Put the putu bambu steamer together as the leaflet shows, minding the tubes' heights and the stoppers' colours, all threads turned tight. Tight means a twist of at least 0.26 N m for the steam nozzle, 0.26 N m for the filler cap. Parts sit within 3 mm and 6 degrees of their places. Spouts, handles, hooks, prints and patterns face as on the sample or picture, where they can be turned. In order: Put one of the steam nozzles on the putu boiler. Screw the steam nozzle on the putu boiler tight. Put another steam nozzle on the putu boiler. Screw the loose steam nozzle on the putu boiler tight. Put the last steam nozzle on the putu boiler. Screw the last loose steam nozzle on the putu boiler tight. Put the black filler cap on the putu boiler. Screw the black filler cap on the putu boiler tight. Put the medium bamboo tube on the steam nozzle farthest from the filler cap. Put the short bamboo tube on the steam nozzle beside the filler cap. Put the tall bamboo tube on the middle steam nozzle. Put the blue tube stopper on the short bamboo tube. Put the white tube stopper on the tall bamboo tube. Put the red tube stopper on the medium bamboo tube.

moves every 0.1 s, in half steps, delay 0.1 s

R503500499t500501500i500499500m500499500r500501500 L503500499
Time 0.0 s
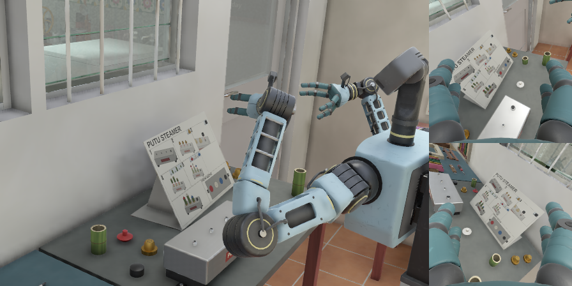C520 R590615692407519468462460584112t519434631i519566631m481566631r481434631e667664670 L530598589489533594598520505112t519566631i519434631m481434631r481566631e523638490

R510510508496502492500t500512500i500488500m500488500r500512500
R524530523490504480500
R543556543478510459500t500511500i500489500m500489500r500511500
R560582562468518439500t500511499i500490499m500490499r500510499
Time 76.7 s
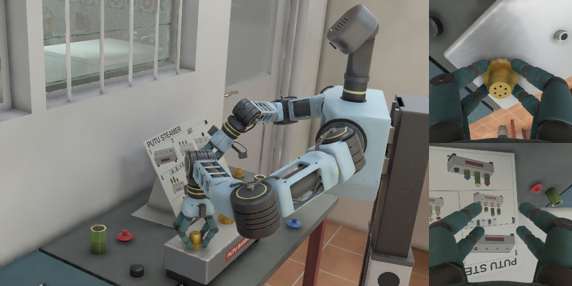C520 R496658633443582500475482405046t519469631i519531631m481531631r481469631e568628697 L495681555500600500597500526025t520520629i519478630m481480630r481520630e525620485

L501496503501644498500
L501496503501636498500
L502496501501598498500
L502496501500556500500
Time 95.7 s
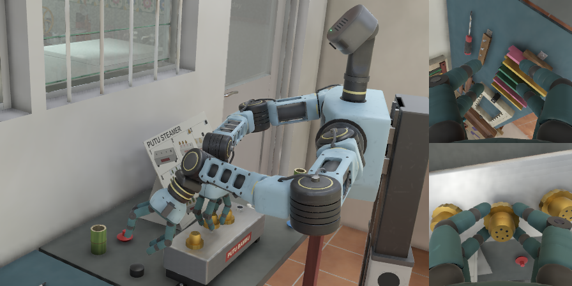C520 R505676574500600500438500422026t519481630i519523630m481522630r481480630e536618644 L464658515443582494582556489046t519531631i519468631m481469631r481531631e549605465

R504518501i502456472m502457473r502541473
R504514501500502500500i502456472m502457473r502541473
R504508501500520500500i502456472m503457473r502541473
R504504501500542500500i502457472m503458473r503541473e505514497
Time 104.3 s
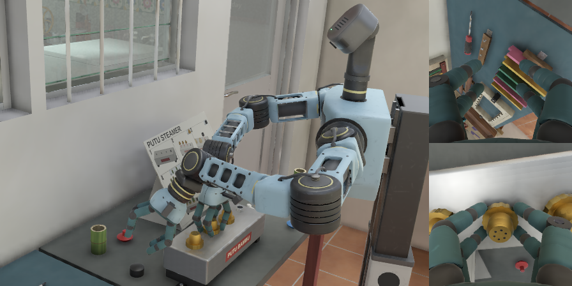C520 R505680574500600500438500421032t518476632i519524631m481524632r481476631e535615643 L464658516443582494582556489046t519531631i519468631m481469631r481531631e549605465

R502500501500578500500t500519493i500474489m500472488r500527489
R504500501500614500500t500529487i500460477m500458476r500541477e504516501
R504498501500634500500t500531485i500458473m500456472r500544473
R504498501500642500500
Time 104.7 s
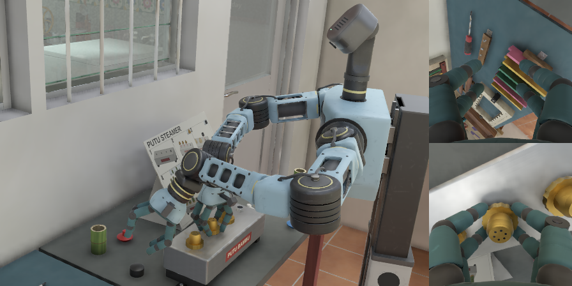C520 R505680574500600500411500454026t519478630i519521631m481522631r481478631e536616643 L464658515443582494582556489046t519531631i519468631m481469631r481531631e549605465

R504498501500646500500t499528486m500456472
R504498501499648502500
R504496501500648500500
R504496501500648500500
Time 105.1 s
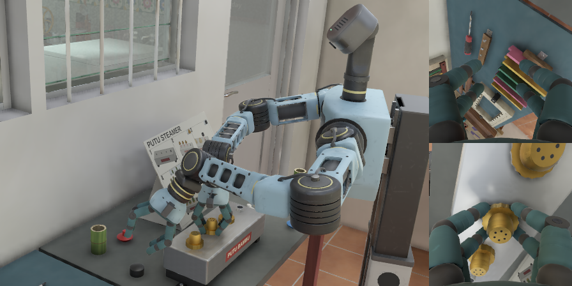C520 R505680574500600500406500533025t520480629i519521630m481522631r481478631e536618643 L464658515443582494582556489046t519531631i519468631m481469631r481531631e549605465

R504496501498648499500e504520499
R504496501499648502500
R504496501499648502500
R504496501500648500500
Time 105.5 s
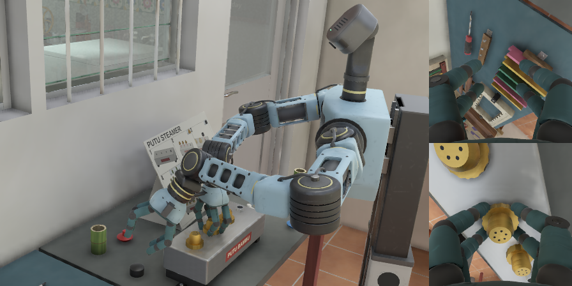C520 R505680574500600500451500587025t520480629i519521630m481522631r481478631e537620644 L464658515443582494582556489046t519531631i519468631m481469631r481531631e549605465

R504496501500648500500
R504496501498648499500
R504496501499646502500
R504496499499646502500e508524494
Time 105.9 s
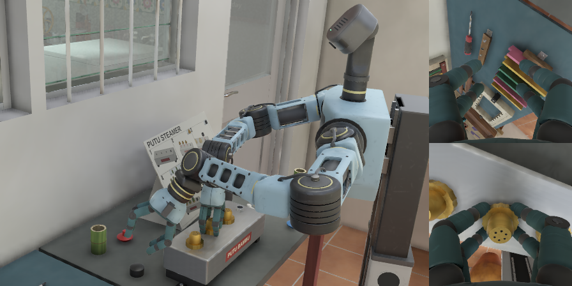C520 R505680574500600500540500592025t520480629i519521630m481522631r481478631e538624644 L464658516443582494582556489046t519531631i519468631m481469631r481531631e549605465

R503496499500648500500
R503496499500648500500
R503496499500648500500
R503496499500648500500
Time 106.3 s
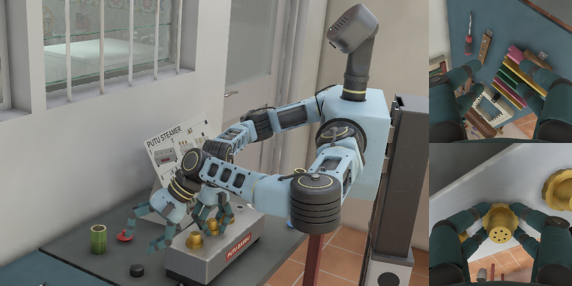C520 R505681574500600499590500543025t520480629i519521630m481522631r481478631e539627643 L464658516443582494582556489046t519531631i519468631m481469631r481531631e549605465

R502496501500648500500
R502496501500648500500t498527488i501459474m501456472r501543473
R502496501502648501500e513528485
R502496501502648501500
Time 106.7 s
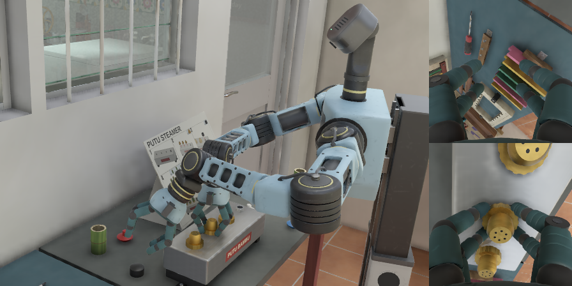C520 R505681574500600499589500454025t520480630i519521630m481522631r481478631e541631642 L464658515443582494582556489046t519531631i519468631m481469631r481531631e549605465

R502496501500648500500
R502496501500648500500
R502496501500640500500
R502496501500602500500
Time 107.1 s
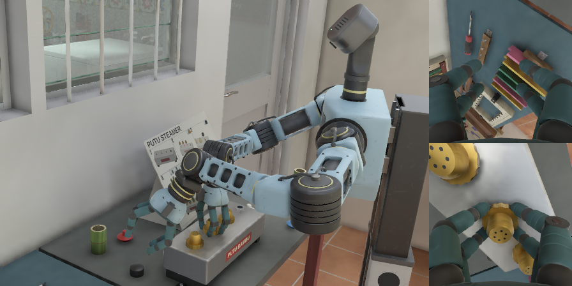C520 R505681574500600500536500407025t520479630i519521630m481522631r481478631e543635640 L464658515443582494582556489046t519531631i519468631m481469631r481531631e549605465

R502496501500558500500i501459473m501456471r501543472
Ri501459473m501456471r501543472
Ri501459473m501456471r501543472
Ri501459474m501456472r501543473
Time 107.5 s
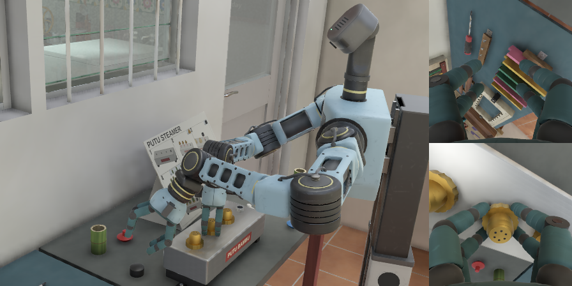C520 R505681574500600500492500400025t520479630i519521630m481522631r481478631e544637639 L464658515443582494582556489046t519531631i519468631m481469631r481531631e549605465

Ri501459474m501456472r501543473
Rt499514495i501477490m501475489r501524490
R502496501500498500500t500499500i500500499m500500499r500500499
R502494501t500498500i500502500m500502500r500498500
R502494501500496500500t500497500i500504500m500504500r500496500
